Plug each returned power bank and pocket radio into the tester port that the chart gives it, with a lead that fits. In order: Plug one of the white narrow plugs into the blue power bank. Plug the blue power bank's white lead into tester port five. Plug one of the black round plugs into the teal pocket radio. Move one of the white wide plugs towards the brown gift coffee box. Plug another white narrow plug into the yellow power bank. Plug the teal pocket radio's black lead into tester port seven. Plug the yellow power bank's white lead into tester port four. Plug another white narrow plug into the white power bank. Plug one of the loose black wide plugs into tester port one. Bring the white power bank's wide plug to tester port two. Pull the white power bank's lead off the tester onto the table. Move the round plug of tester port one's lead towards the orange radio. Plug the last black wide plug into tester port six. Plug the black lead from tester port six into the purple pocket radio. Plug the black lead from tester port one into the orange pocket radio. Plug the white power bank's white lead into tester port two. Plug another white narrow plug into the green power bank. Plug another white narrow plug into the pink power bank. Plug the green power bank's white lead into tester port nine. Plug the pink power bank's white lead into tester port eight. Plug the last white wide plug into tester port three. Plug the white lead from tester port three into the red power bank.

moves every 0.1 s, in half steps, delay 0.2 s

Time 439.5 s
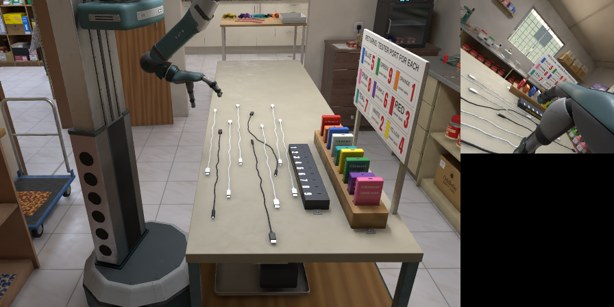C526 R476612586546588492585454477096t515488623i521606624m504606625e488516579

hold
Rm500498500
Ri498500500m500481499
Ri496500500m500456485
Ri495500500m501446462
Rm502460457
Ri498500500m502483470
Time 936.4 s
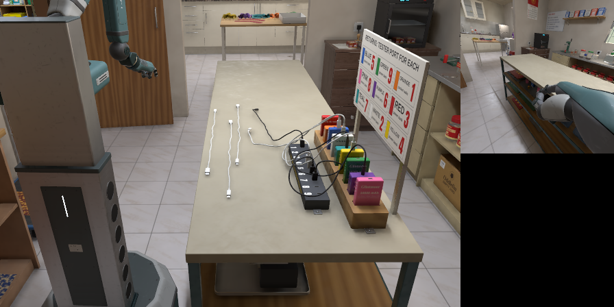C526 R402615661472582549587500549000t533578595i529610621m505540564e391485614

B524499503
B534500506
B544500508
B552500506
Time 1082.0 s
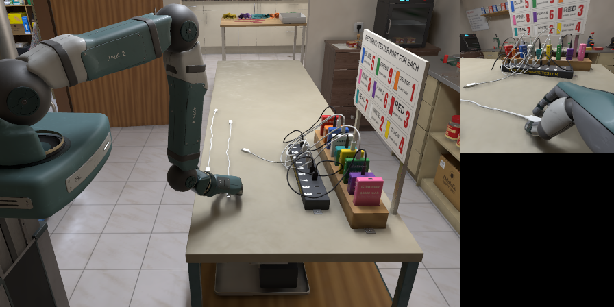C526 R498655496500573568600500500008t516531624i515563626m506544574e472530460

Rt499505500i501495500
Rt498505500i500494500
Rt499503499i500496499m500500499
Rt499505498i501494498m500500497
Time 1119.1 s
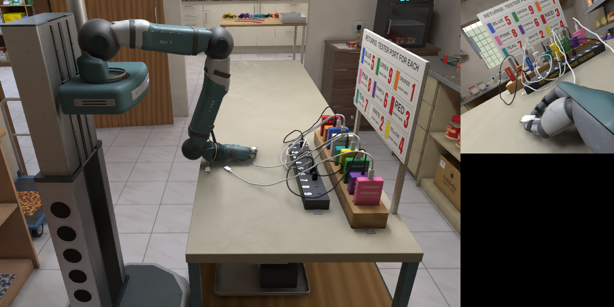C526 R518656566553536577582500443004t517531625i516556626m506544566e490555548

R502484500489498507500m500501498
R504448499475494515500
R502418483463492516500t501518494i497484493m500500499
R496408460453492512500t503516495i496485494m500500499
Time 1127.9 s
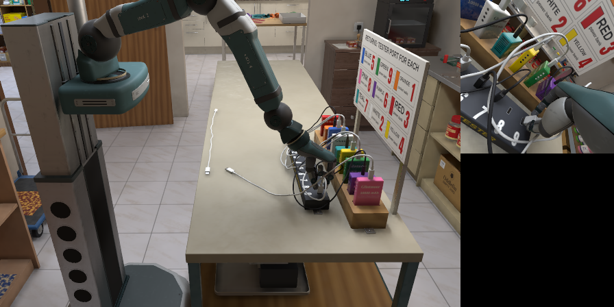C526 R563641483507599486599492489004t513532625i516558627m506545563e486517502

Ri501489497m500499502
R500502502
Rt502509498
hold
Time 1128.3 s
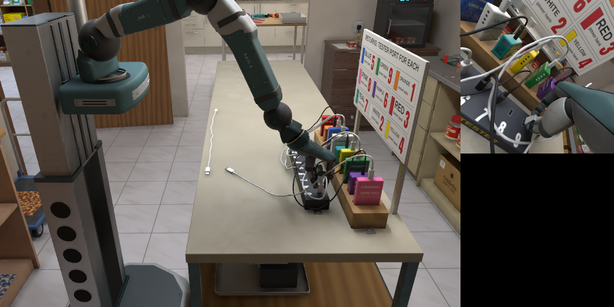C526 R563641483507599486599492489003t513533625i515559627m506544565e486517503

Ri502489497
Rm500500501
hold
hold
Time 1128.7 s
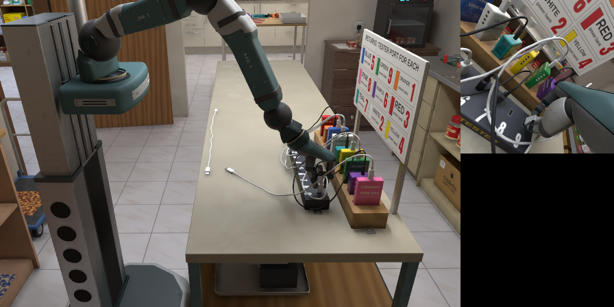C526 R564641483507599486599492489004t513532625i516558627m506544565e486517503

R499502504500500500500
R499502504500498498500
R499502504
hold
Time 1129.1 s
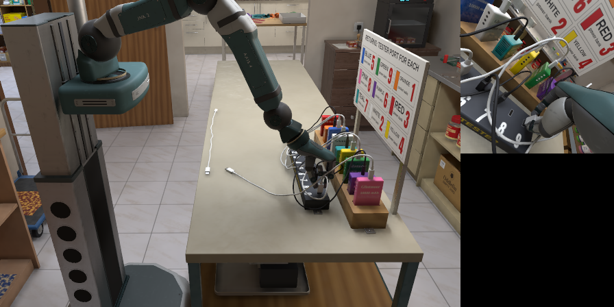C526 R564641484507599486599491489004t513532625i516558627m506544566e486516503

hold
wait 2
Rt503511497i502487496
Rt504517495i503481493
R500504500t504524492i504475490m500500499
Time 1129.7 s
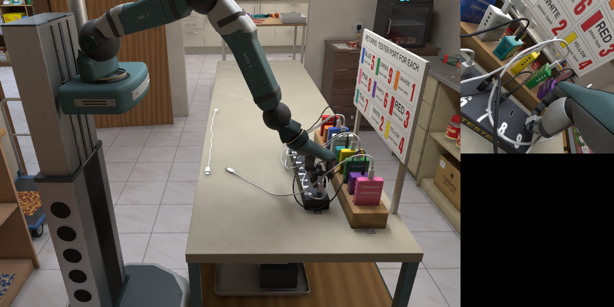C526 R563641484508599486599491489004t513532625i516558627m506544566e486516503

R500508500502502501500m500501498
R498508500i504476490
R498508500502502500500m500500498
R500508500502502500500
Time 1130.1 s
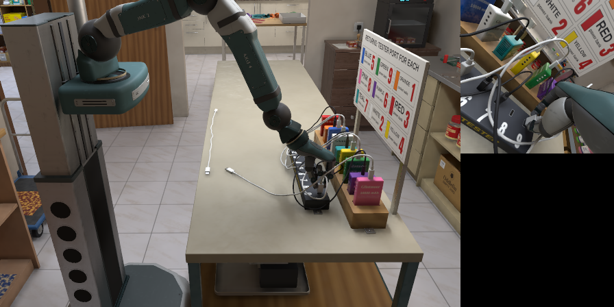C526 R563642484507599486599491488002t511533625i517557627m506545564e486517503

hold
hold
hold
R499508502506508500500t507531487i506468484
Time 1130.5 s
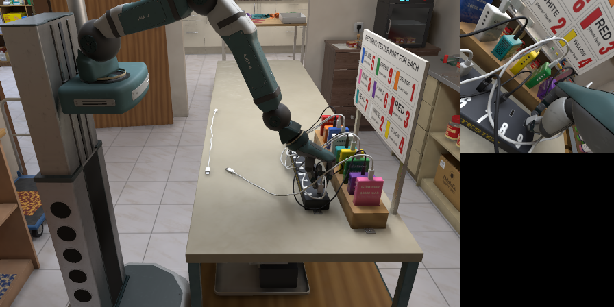C526 R563642484508599487599491487002t511533625i516557627m506545563e486517503

R499510502512514499500t508534485i507466482
R498512500512514499500i507466482
R498514500510512500500
R499516502508508500500
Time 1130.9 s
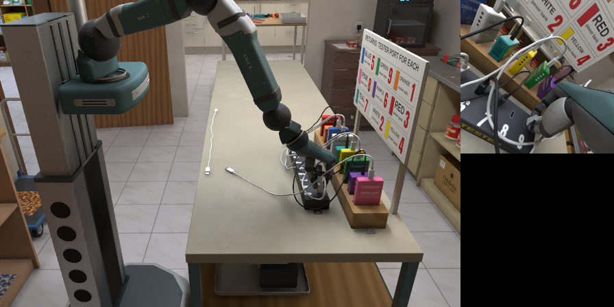C526 R563642484508599492598491481002t510534624i516557627m506545563e486517502

R499516502506506499500
hold
hold
R497516505504504501500t510535484i507464480
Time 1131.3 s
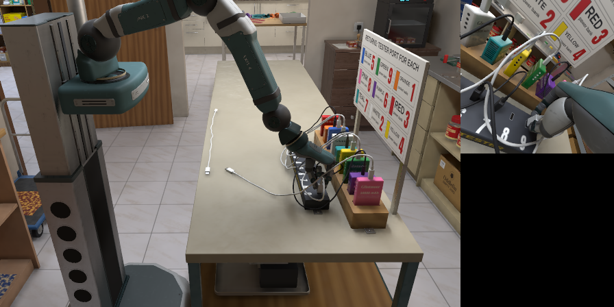C526 R563642484509599496596490475001t509534624i516557627m506545563e486517502

R498516507506506500500t510536483i507463479
R498516507508508498500
R498516507506506499500
R498516507504504499500
